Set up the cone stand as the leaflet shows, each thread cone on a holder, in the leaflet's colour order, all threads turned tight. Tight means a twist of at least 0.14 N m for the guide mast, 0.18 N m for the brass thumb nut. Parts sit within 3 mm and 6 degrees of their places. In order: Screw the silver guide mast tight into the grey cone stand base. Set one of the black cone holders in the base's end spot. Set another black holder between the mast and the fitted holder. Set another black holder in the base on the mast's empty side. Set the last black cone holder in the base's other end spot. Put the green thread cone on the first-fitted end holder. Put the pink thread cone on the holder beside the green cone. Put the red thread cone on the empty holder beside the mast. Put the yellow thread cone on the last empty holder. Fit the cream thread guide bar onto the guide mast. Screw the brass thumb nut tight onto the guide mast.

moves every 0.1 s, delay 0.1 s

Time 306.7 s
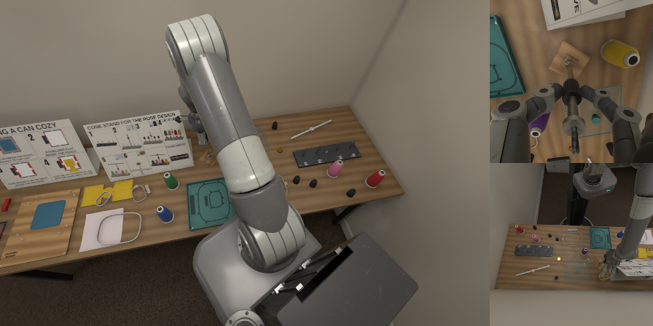C558 R451698413500600505497495600023t500476676i530624657m500522679r470624657e477554350 E464558

Rt500518492i500493506m500471486r500493506
Rt500526488i500493506m500460479r500493506
R500498500i500492506m500462480r500492506
R500489500t500525489i500492506m500462480r500492506
R501479500i500492506r500492506
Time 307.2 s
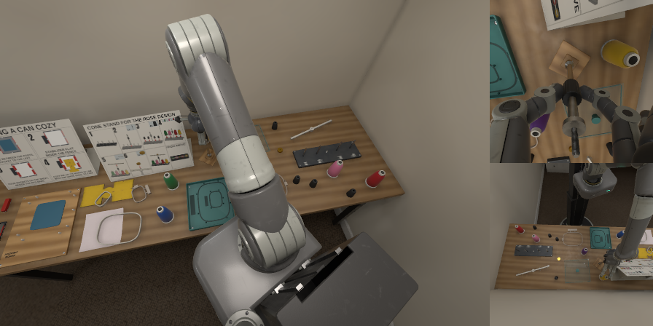C558 R451696412500600505497495600019t500478675i530615665m500520678r470615665e477553349 E464558

R507472500500498500500i500492505r500492505
R515471501500495500500i500492505r500492505
R530479502500490500500i500492505r500492505
R543488501499486500500i500492505r500492505
R551492502499484500500i500492504r500492504
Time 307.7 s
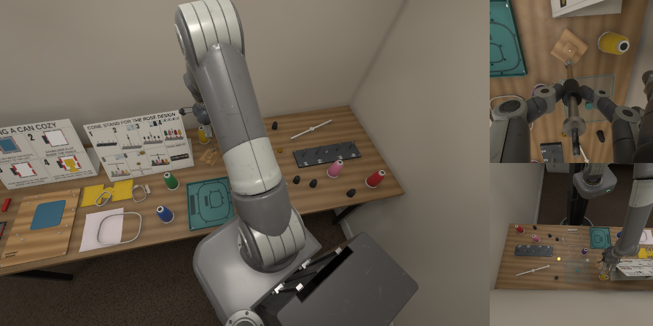C558 R467683413499600505479495598019t500478675i530602673m500520678r470602673e488544345 E464558

R553493503500483500500
R553494502500483500500
R553493502499483500500i500496501r500496501
R553493502499483500500
R554494502500483500500
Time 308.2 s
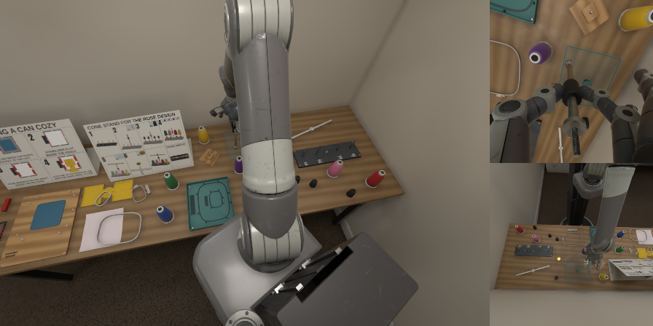C558 R494680414497600504451495587019t500478675i530595676m500520678r470595676e508539345 E464558

R553494502500483500500
R553493502500483500500
R553493503500483499500
R553494502500482499500
R553494502499482500500
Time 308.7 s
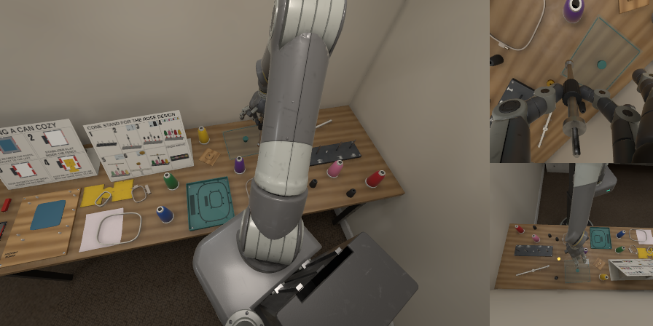C558 R524677415497600503424495565019t500478675i530594676m500520678r470594676e526539342 E464558

R553494502499483500500
R553494503500483500500
R553493502500483500500
R553493502500483500500
R553494502501483500500
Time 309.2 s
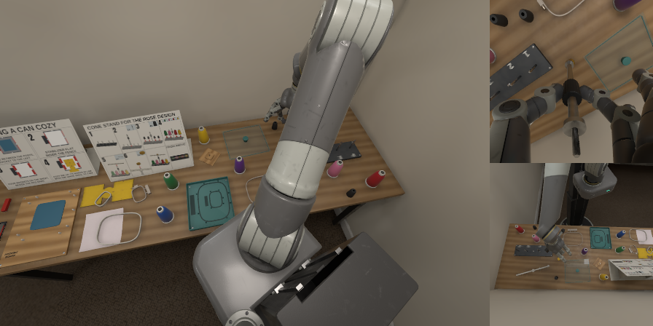C558 R553673417495600501407495536019t500478675i530594676m500520678r470594676e543542340 E464558

R553494502500483500500
R553493502500483499500
R553494502500483499500
R553494502500482500500e529516496
R553497503501482500500
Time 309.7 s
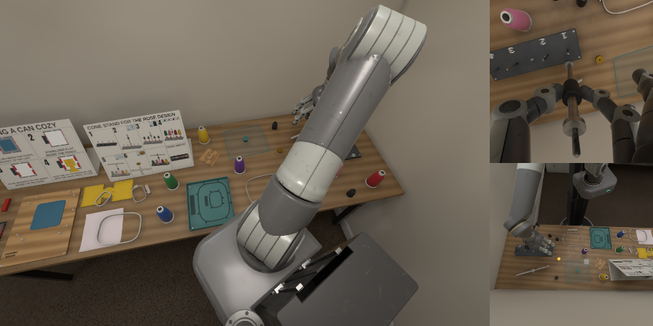C558 R586670418495600500400495499019t500478675i530594676m500520678r470594676e558549338 E464558

R553502502501483499500
R548513502500484499500
R542525502500486500500
R531537501500490500500
R519541500501495499500
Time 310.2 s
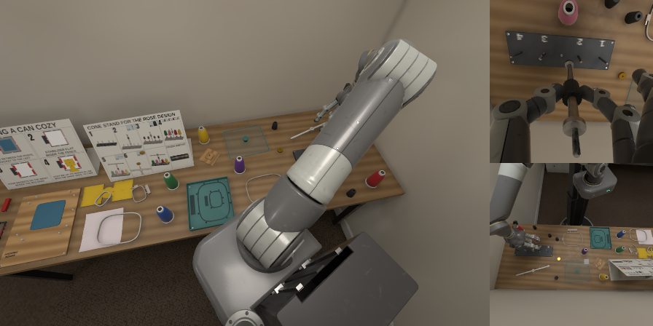C558 R609683418495600498404494474019t500478675i530594676m500520678r470594676e572565341 E464558

R508534501501498499500
R502523501501499499500
R500512500
hold
hold
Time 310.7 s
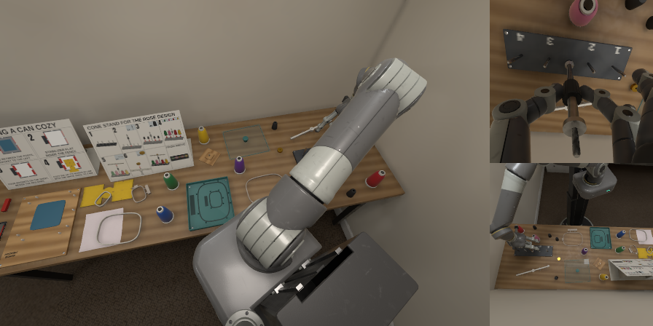C558 R611692418495600499404495472019t500478675i530594676m500520678r470594676e575572343 E464558

R499499500
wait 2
R499500500
R500501499500499500500
R500503498
R500504498
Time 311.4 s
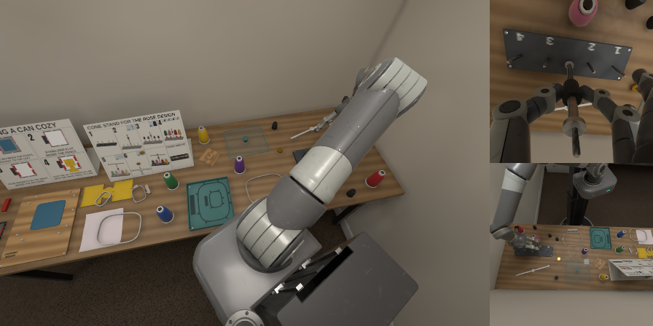C558 R611692418496600499404496471019t500478675i530594676m500520678r470594676e575572343 E464558

R500505499
R500505500
R499505500
R499505500
R500504500
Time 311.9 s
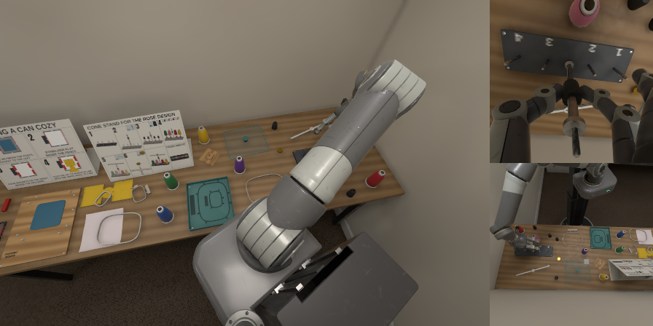C558 R610696418496600499404496471019t500478675i530594676m500520678r470594676e575574344 E464558

R500504500
R500505500
R500500500
hold
R500500500
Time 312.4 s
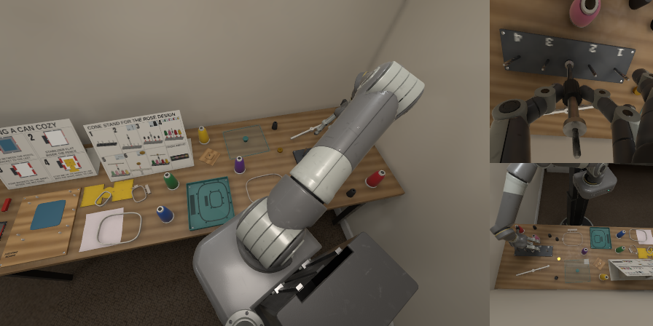C558 R611696418496600499404496471019t500478675i530594676m500520678r470594676e575574344 E464558

hold
hold
hold
R500500500500513500500
R499500500499527500500t500520492i500500501m500468485r500500501
R499500500498539500500t500516494m500473489
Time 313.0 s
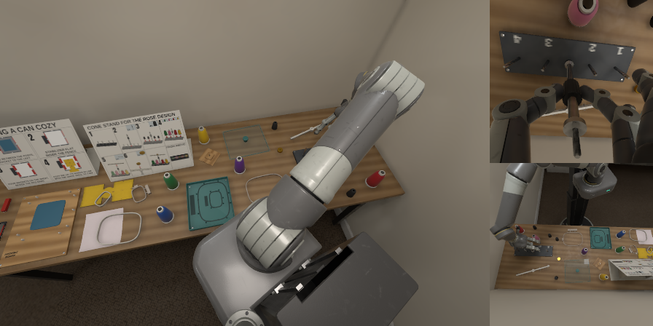C558 R611696418495600499401495485019t500478675i530594676m500520678r470594676e574574345 E464558

R499500500498549499500t500513495m500477491
R499500500497553499500t500512496m500480492
R499500500497553500500t500510497m500483494
R500501500498553500500t500510497m500485495
R500501500498553499500t500509497m500486495
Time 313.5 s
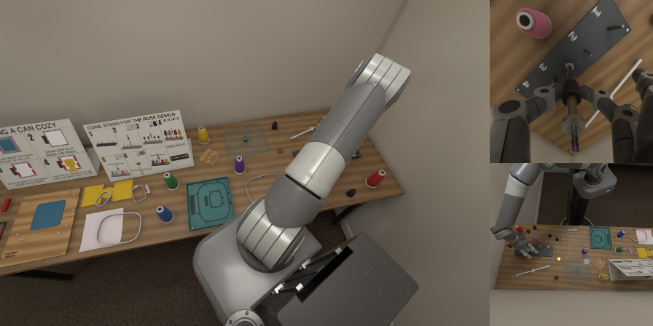C558 R610696418495600499432497573020t500477676i530594677m500520678r470594677e568572350 E464558

R499501501497553499500m500487495
R500501501497553500500t500508497m500488496
R500501501498553500500
R500501500498553500500t500509497m500488496
R500501500497553500500t500511496m500487495
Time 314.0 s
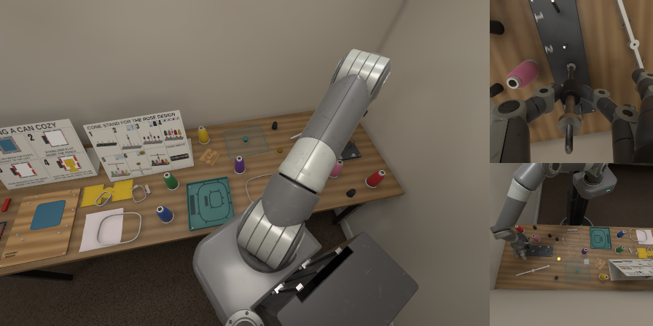C558 R611696419496600500529502596021t500476676i530594677m500520677r470594677e560573356 E464558

R500501500497553499500t500512496m500486495
R500501500497552499500
R500500500498553500500t500513496m500484495
R500500501498553500500
R500501501498553500500
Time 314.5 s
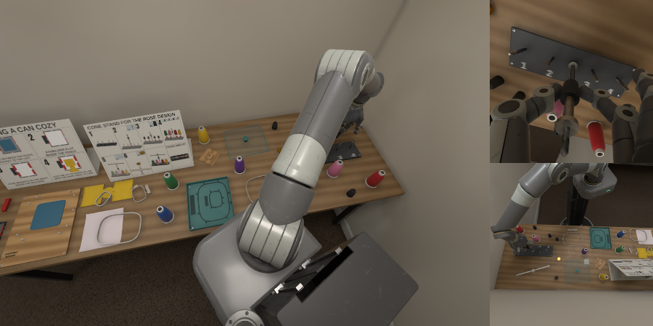C558 R611696418495600499599505513020t500476676i530594677m500519677r470594677e552575361 E464558

R500501501498553499500m500485495
R500501501497553499500t500512496m500487496
R500501501497552500500t500511496m500488496
R500501501498553500500t500510497
R501501500498553500500t500509497m500489497
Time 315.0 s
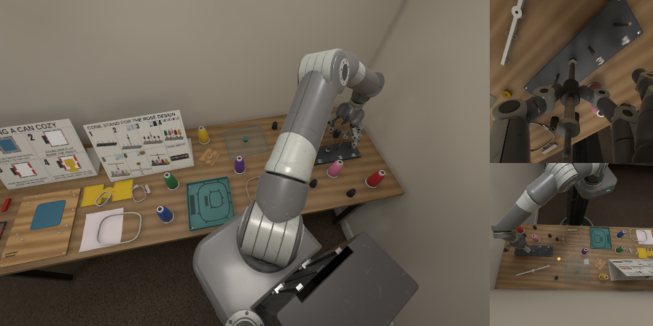C558 R611696418496600499562502421021t500477676i530594677m500520678r470594677e544580367 E464558

R501501500498553499500t500508497
R501501500497553499500m500489497
R501501500497553500500
R501501500498553500500t500507498m500490497
R500501499498551499500t500505498m500492497
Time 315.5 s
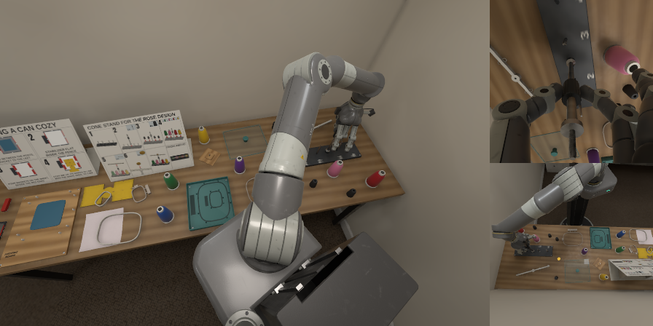C558 R611696418495600499473498404021t500477675i530594677m500521678r470594677e537587371 E464558

R500501499498542499500t500502499m500497499
R501501500498529500500t500499500m500501500
R501501500500505500500t500498500m500502500
R501501500501480500500t500496500m500503500
R500500500502461500500t500495500m500503500
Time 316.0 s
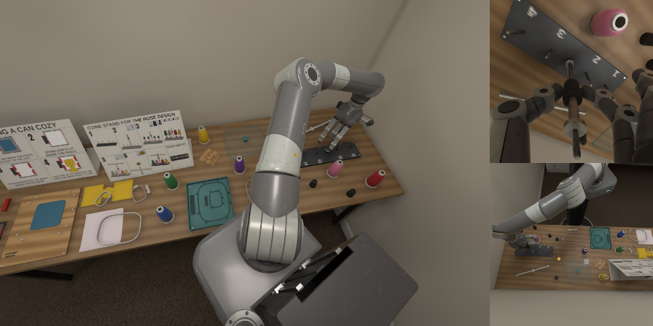C558 R611696418496600499437497422026t500475676i530594677m500524678r470594677e535589372 E464558

R499500500502450500500t500495500i500515492m500505500r500515492
R500500500502447500500t500496500i500522487r500522487
R500500500502447501500i500523486r500523486
R500499500502447501500i500516489r500516489
R499499500503447501500i500510492r500510492
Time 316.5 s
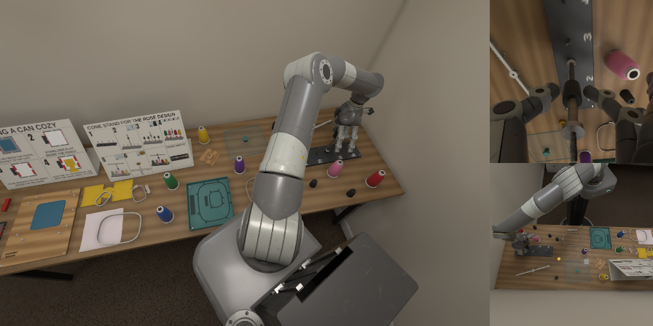C558 R611696418496600499523500403035t500470676i530616664m500529678r470616664e542582368 E464558

R499500500503447501500i500506495r500506495
R500499500503447500500
R500500500502447500500i500504496r500504496
R500499499502447501500
R500500499502448501500
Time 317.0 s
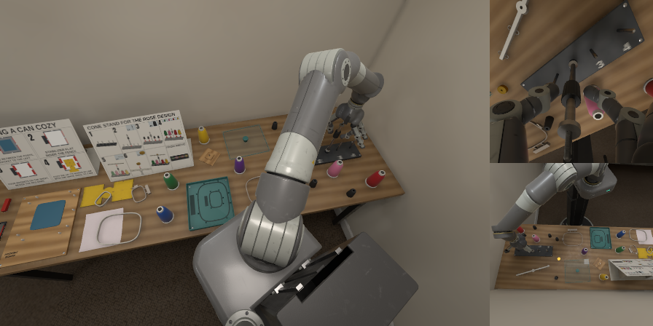C558 R610696418496600499596503471036t500470676i530623659m500529678r470623659e549577363 E464558

R500499499502448501500i500504496r500504496
R499500500502447501500i500503497r500503497
R500500500503447501500
R500500500503447501500
R500499499502447500500
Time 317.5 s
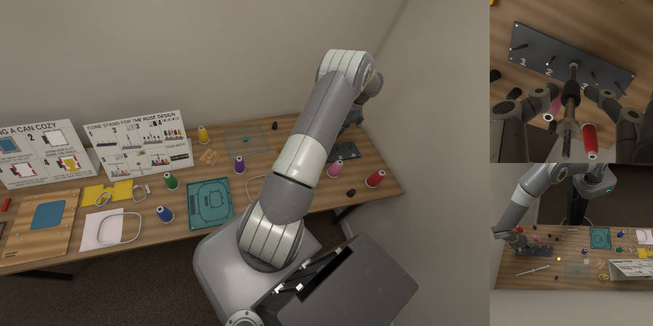C558 R610696418495600499565504576036t500470676i530620661m500529678r470621661e558573358 E464558

R500499499502448500500i500503497r500503497
R500500500502448501500
R501500500502447501500
R501500500503447501500i500503497r500503497
R500500500503447500500
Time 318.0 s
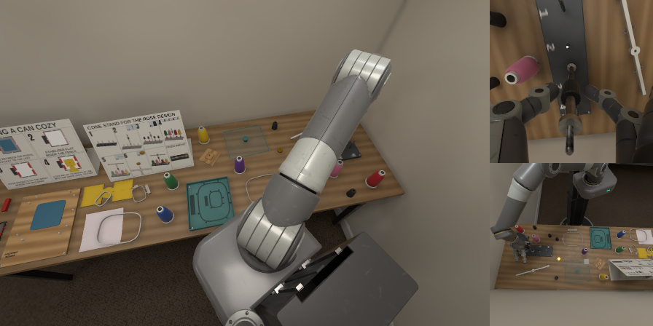C558 R611696418496600499478500598036t500470676i530619662m500529678r470619662e565573352 E464558

R500500500502447500500i500503497r500503497
R500500500502448500500i500503497r500503497
R500500500502448501500t500504500i500507494m500495499r500507494
R500500500502447501500m500494499
R500500500503449501500t500504500m500494500
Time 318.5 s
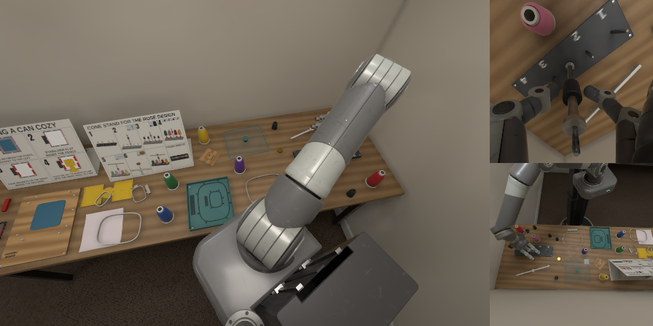C558 R611696418496600499402496520031t500472676i530621660m500526678r470621660e572574347 E464558

R499500500502458500500t500504500m500496500
R500500500501469500500t500504500m500496500
R500500500501483500500t500502499m500495498r500499500
Rt500509497i500497502m500484494r500497503
Rt500516493i500493506m500473488r500494505
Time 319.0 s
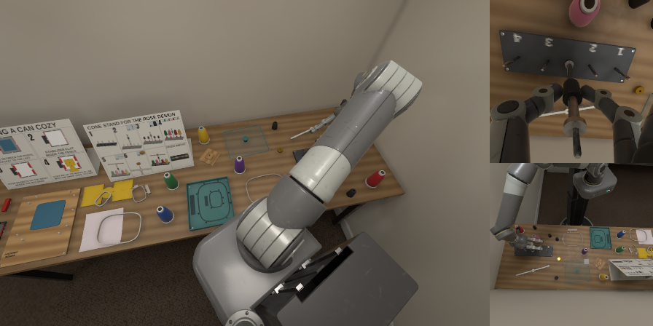C558 R610696418496600499404496471022t500476675i530624658m500522677r470623658e575574345 E464558

Rt500520492i500490508m500468485r500492506
R501499500500503500500i500492506r500492506
R501498500499513500500t500520492i500494504m500468485r500492506
R501499500499526500500i500497502r500492505
R500499499498539500500t500519493m500469486r500492505e494497503
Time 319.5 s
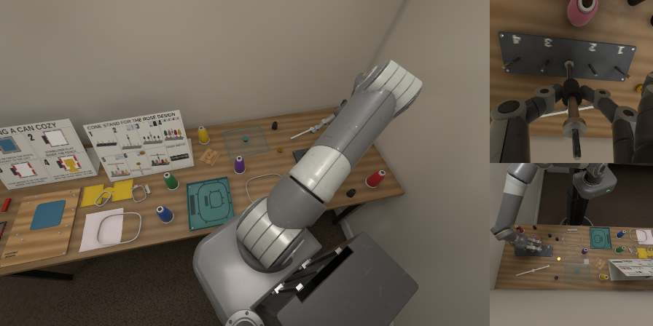C558 R611697418496600499401495485019t500478674i530607671m500520677r470613666e574574346 E464558

R500499499498549499500t500518493r500492505
R500499499498554499500m500470486r500492505
R500499499497554500500t500517493i500503498m500471487r500492505
R500499499497553500500m500472488r500491504
R499499499497553499500t500516494r500494503
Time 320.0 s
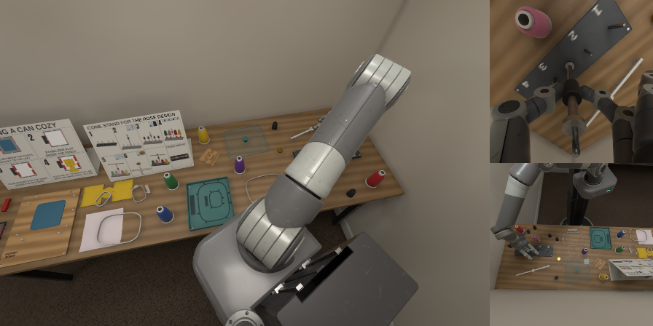C558 R611697418495600499432497573020t500478675i530605672m500520677r470601673e568573350 E464558

R499499499497553499500i500502498m500473488r500495502
R499499500498553500500
R499499500498553500500m500474489
R499499500497553500500
R499499500497553500500
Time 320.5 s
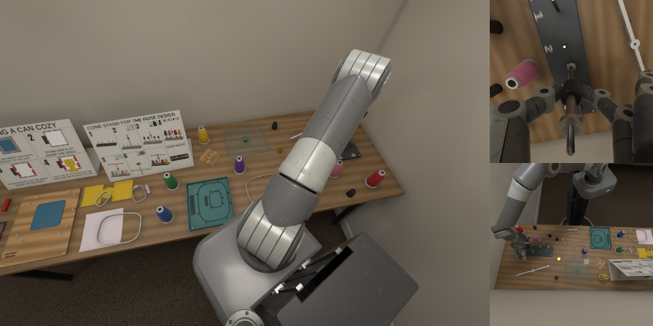C558 R611697418495600500538502592020t500477675i530602674m500520677r470595676e560573356 E464558

R499499500497553499500t500516494m500476490
R498499500497553500500t500516494m500477491
R498499501498553500500t500515494m500478491
R499499501498553500500
R499499501497552500500m500479492
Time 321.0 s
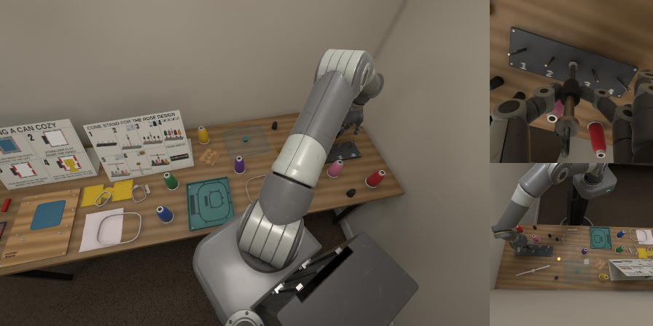C558 R611697418496600500599504513020t500477675i530601674m500520677r470595676e552575361 E464558

R499499501497553500500
R499499502498553500500
R500499502498553500500
R500499502498553500500
R500499502498553499500
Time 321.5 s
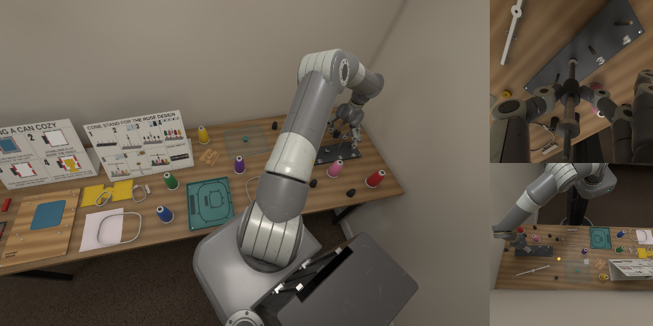C558 R610697418495600499561502421020t500477675i530601674m500520677r470595676e544580367 E464558

R501499502498553499500t500514494m500479492
R501499502498553500500
R501499501498553500500t500513495m500479492
R502499501498552499500
R502499501498551499500t500510496i500505497m500484494
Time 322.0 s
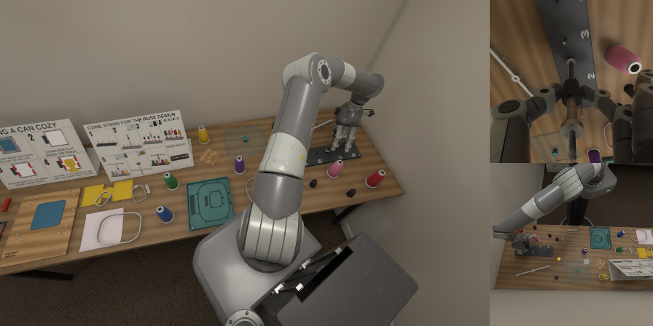C558 R610697418495600499473498404020t500477675i530601674m500521677r470595676e537587372 E464558

R502499500498543500500t500503499i500502499m500494498
R502499500499529500500t500499500i500501500m500501500
R501499500500504500500t500497500i500499500m500501500
R501499499501479500500t500496500m500502500
R501500499501461500500t500495500i500498501m500503499
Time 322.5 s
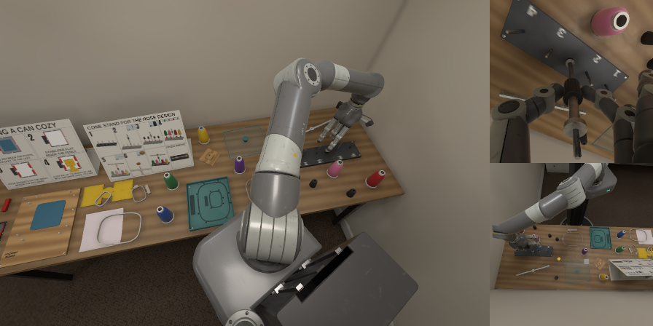C558 R611696419495600500433497426025t500476675i530601674m500524678r470595676e535589372 E464558

R500500499502451500500t500495500i500510494m500504499r500514493
R499500500503447500500i500516489m500504500r500520489
R499500499502447501500t500497501i500517488r500522486
R500499500502447501500i500514489m500501501r500515489
R500499500503447501500i500510492r500511491
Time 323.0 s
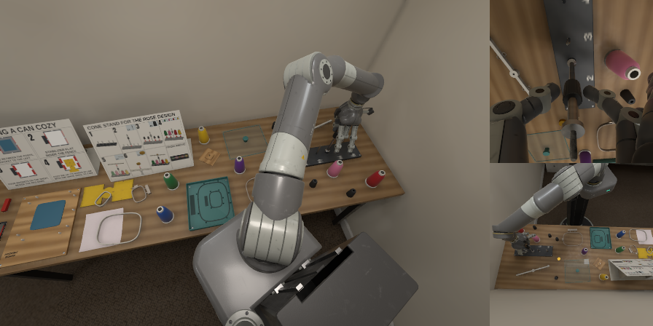C558 R611696418496600499523500403035t500470675i530616664m500528678r470615665e542582368 E464558

R499500499503447500500
R499500499502447500500i500503497r500504496
R500500500502447501500i500501499r500502498
R501499500502447501500i500501499
R500499499503448500500i500504497
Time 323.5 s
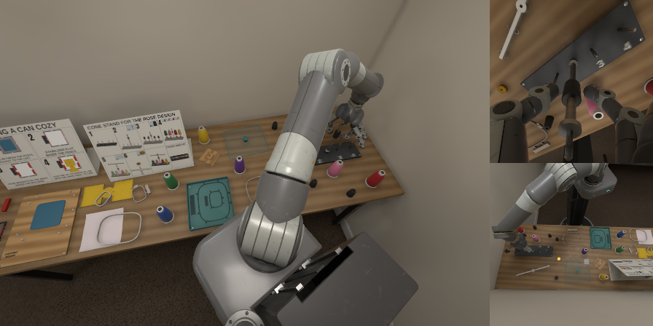C558 R611696418496600499598504482036t500469676i530622659m500528678r470624657e549577363 E464558

R499499499503448501500r500501500
R499500500502447501500i500502498
R501501500502447500500
R500500500502447500500
R500499499502448501500
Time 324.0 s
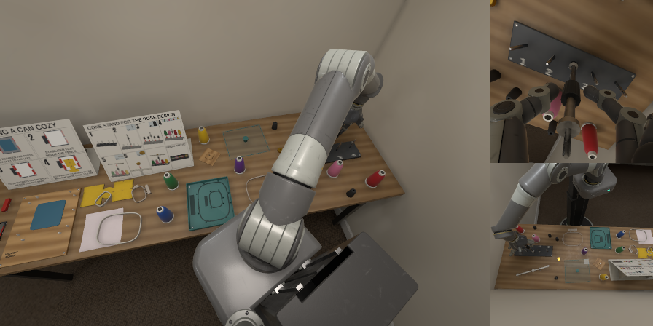C558 R610697418496600499565503576036t500469676i530625656m500528678r470625657e557573358 E464558

R500499499502448501500
R501500500503447501500
R500500500503447501500
R500500500502447500500
R500500500502448500500
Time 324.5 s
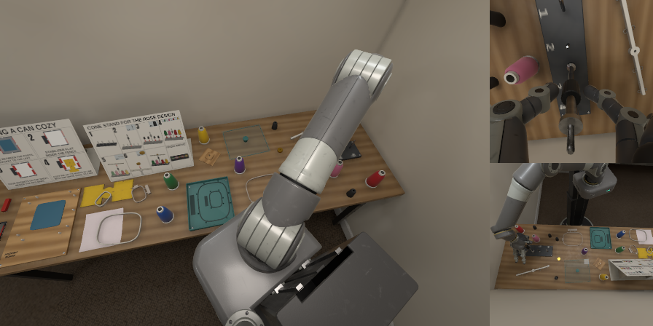C558 R611696418496600499468499595036t500469676i530625656m500528678r470625657e565573352 E464558

R500500500502448501500
R500500500502447501500
R500500500503447500500t500505500m500495500
R500500500503448500500m500494500
R500499500502449501500t500505500
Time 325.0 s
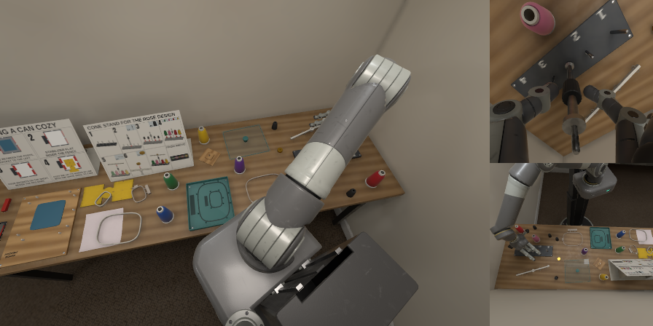C558 R611696418496600499402496520030t500472676i530625656m500525678r470625657e572573347 E464558

R500500500502458501500t500502500m500499500
R500500500502469500500t500507498i500497503m500489497r500498501
R500500500501483500500t500515495i500493506m500477491r500495504
Rt500522491i500493506m500467484r500493506
R501499500t500516494i500493506m500475489r500492506
